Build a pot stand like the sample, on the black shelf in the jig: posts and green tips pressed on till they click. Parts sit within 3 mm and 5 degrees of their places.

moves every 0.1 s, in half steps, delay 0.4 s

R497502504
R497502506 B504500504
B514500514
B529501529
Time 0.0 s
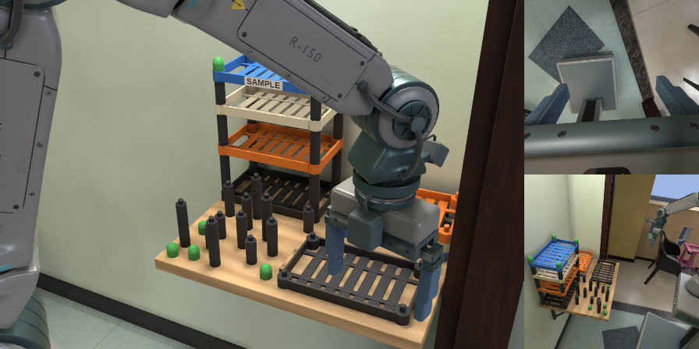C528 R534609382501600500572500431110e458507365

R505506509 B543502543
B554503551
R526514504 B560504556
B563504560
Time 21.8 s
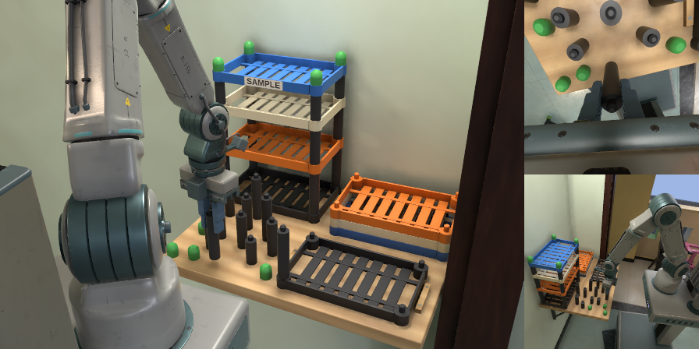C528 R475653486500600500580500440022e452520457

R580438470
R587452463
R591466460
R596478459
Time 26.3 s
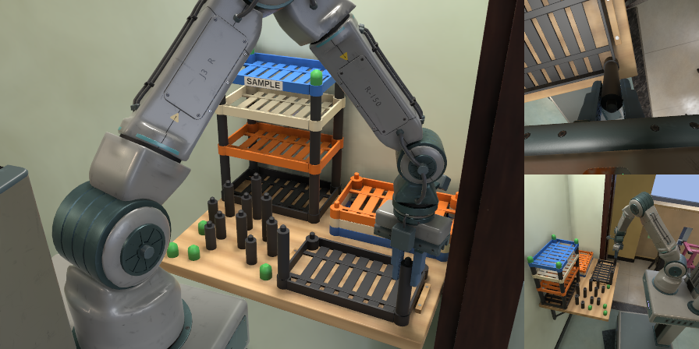C528 R560654441500600499580499440022e505532452

R502494500
hold
R502500502502500502500
hold
hold
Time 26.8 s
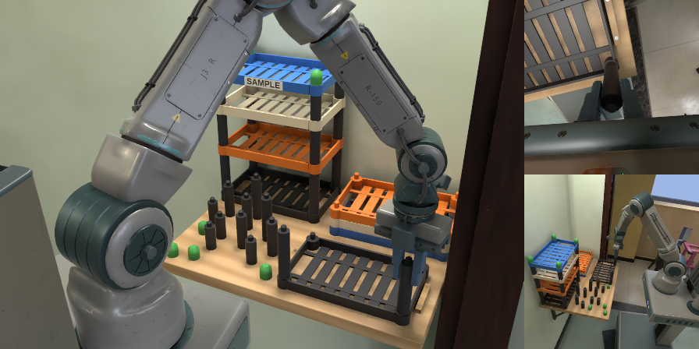C528 R561653441501600499580499440022e504532452

R502504502
R502508502502500502513
hold
hold
hold
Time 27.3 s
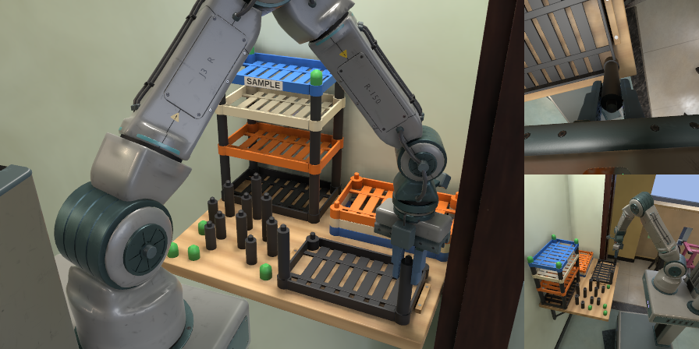C528 R561653441501600499580498440022e504532452

R504500503
R504488503e482470475
R502472502
R499452504
R499440506
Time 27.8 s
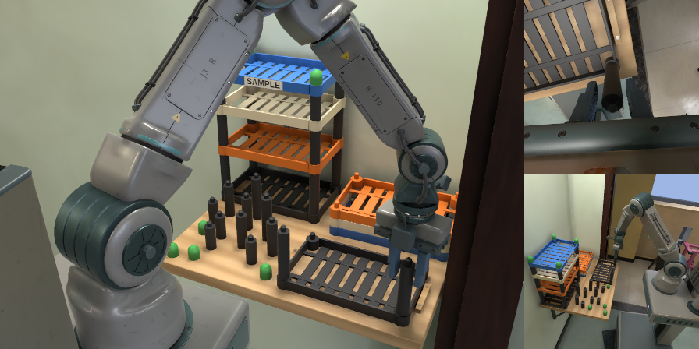C528 R560653441500600499580500440035e505532452

R489438518
R472446536
R453458555
R438470571
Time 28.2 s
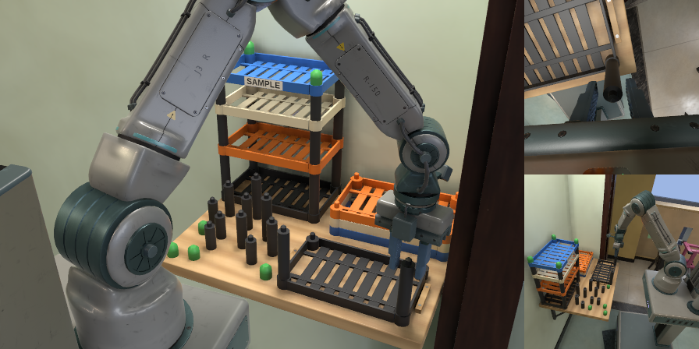C528 R560647442500600499580500440035e501529451

R430482580e419458477
R430492584500502500500e424464480
R430500584
R430506584
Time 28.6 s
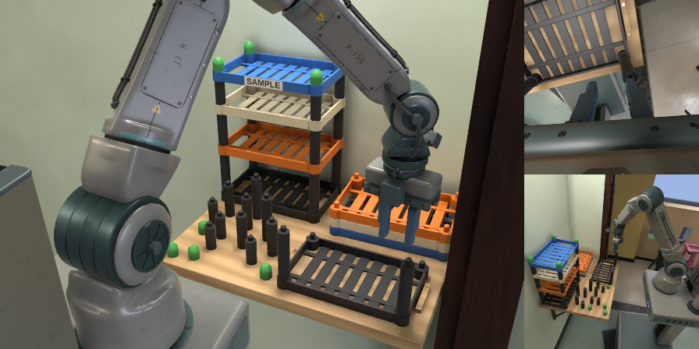C528 R554635448500600500580500440035e490522450

R432510586
R432514586
R433518587
R433520587
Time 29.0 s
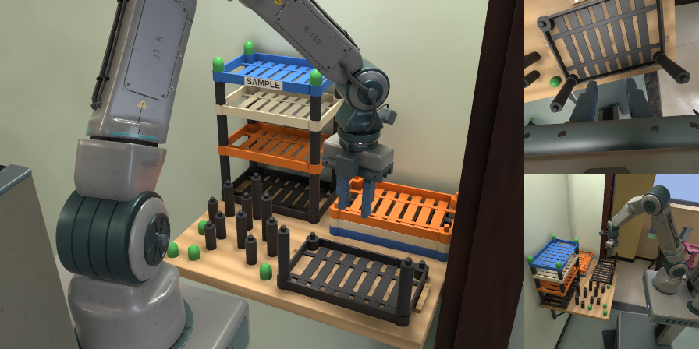C528 R538632465500600500579500439035e477519453

R433522587e446490493
R434526585e448494498
R441528578e454494495
R450528569e463492492
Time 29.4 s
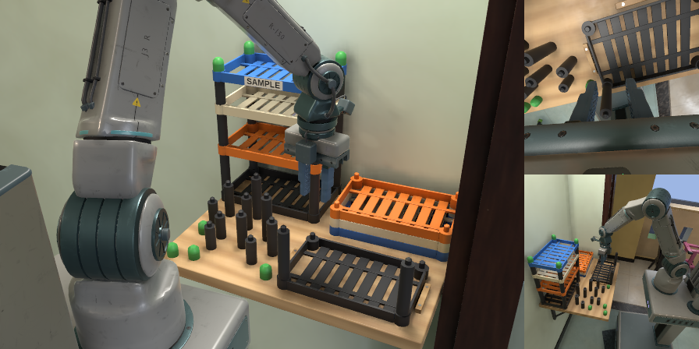C528 R523635483500600500579500439035e468521458

R464526551e470488487
R476522535
R491512517
hold
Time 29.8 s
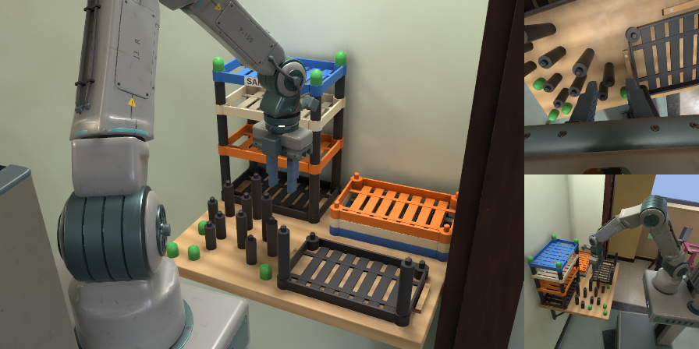C528 R508640500500600500579500439035e459526465

hold
R501518504
R499536506
R499552506
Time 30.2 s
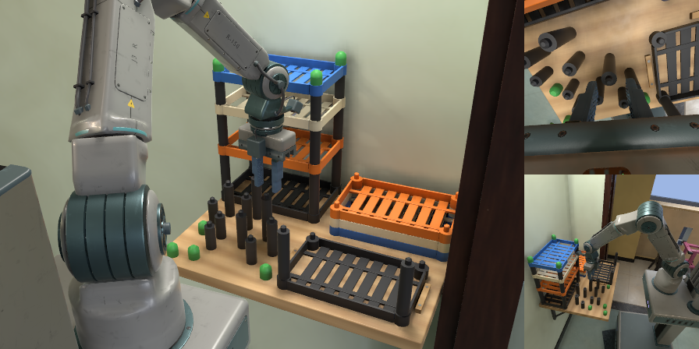C528 R502644507500600500579500439035e456530469

R501558504
R502552502
R504540503
R503524505
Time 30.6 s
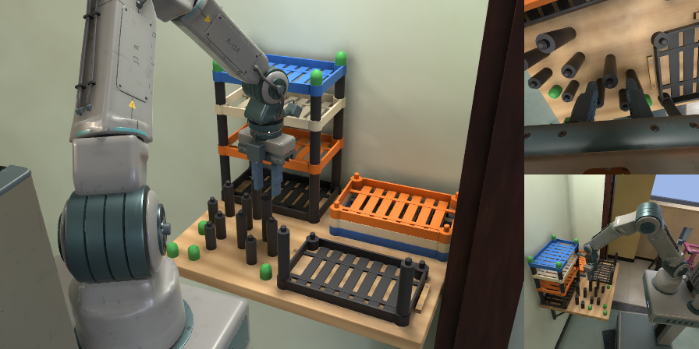C528 R502647507500600500579500439035e457531471

R501512504
hold
hold
R503502505500500500465
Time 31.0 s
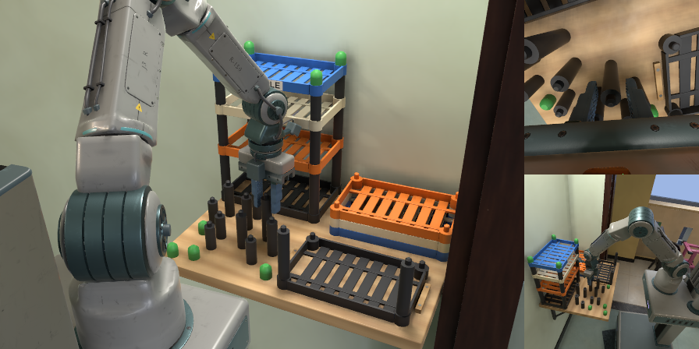C528 R502657507500600500579500439035e460536476

hold
hold
hold
hold
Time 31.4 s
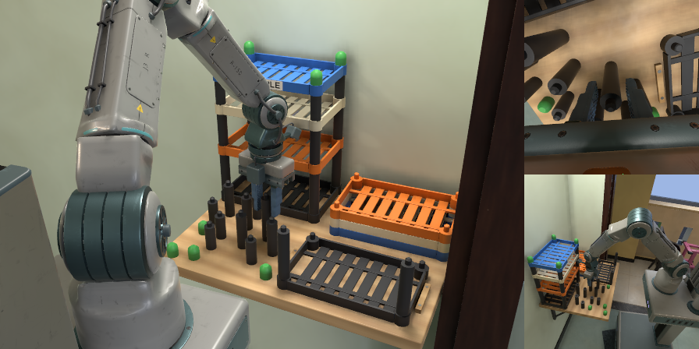C528 R502659507500600500579500439032e460537476

R504490503
R506476501
R521462497
R542458491
R568458482
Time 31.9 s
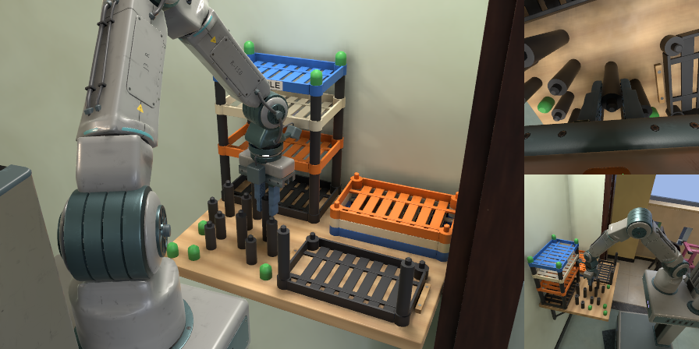C528 R502659507500600500579500439022e460537476

R581462474e524454451
R581472474e525460455
R572484481e522466461
R553498488
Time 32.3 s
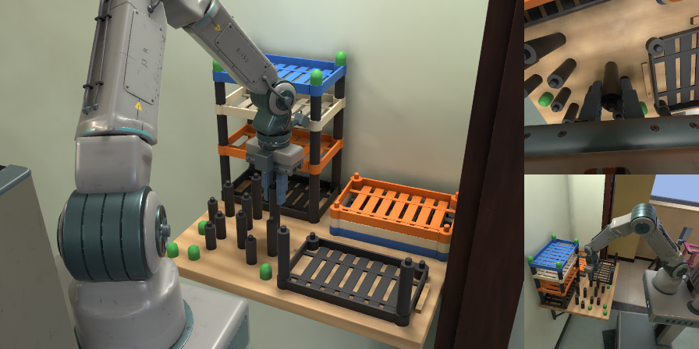C528 R508650505500600500580500439022e461533473

R533508493
R516510499
hold
hold
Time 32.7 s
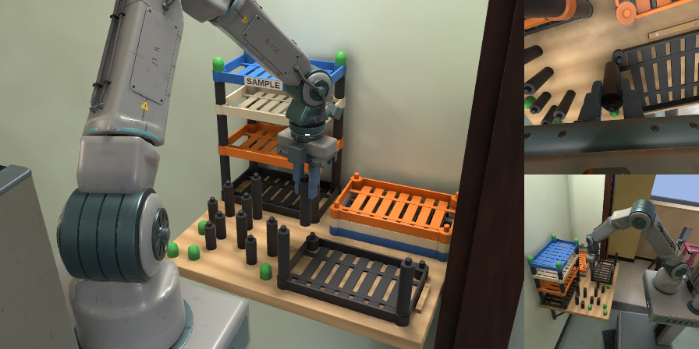C528 R523645500500600500579500439022e469532470

hold
hold
hold
R503502505
hold
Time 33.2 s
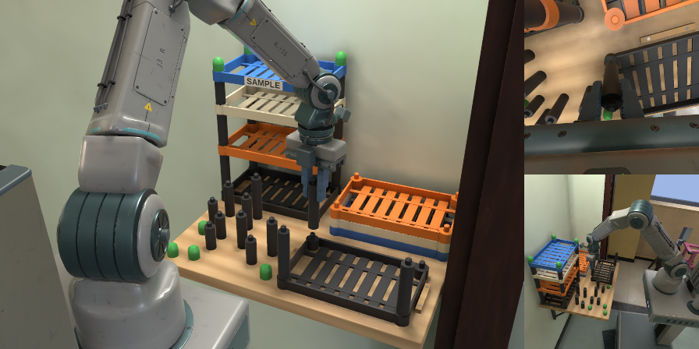C528 R526646499500600500579500439022e472533471

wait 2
R501510504
R501518504498500498500
R502524502
R502524502
R504524503
R503526505
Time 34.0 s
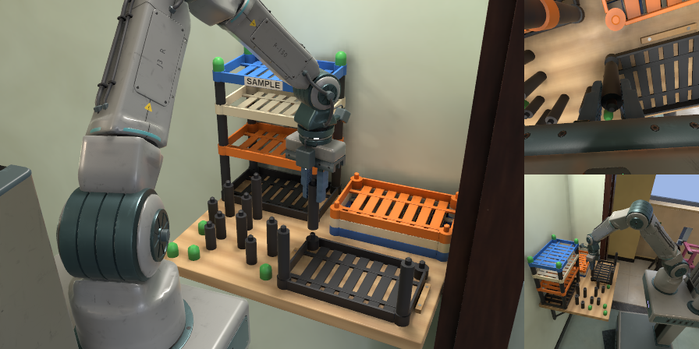C528 R526647499500600500579500439022e472533471

R503526505
R503524505
R503526505
R503532505
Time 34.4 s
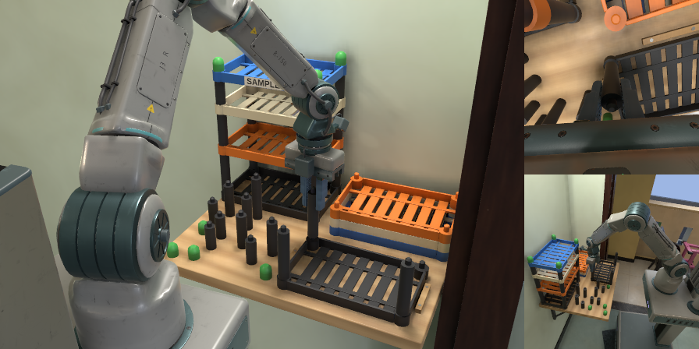C528 R526652499501600499579499439022e473536473

hold
R503530505
R503514505
R503500505
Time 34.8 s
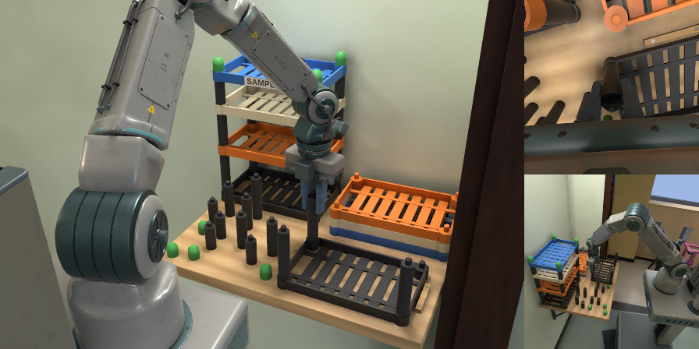C528 R526653499501600500579499439022e474537474

R503496505
hold
hold
hold
R504504503
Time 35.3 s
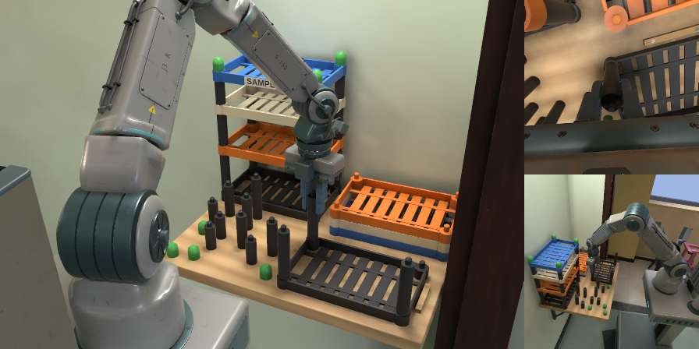C528 R526653499501600499579499439022e473537474

R504508503498500500513
hold
hold
R502502502
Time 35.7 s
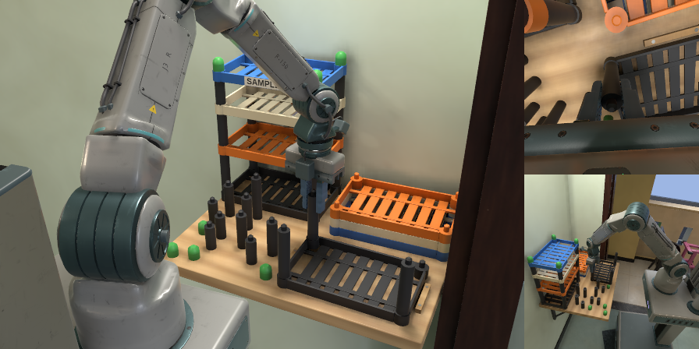C528 R526653499500600500579500439022e474536473

R502500502
R501486504
R501468504
R501448504e466440448
R499436506500500498500e459434441
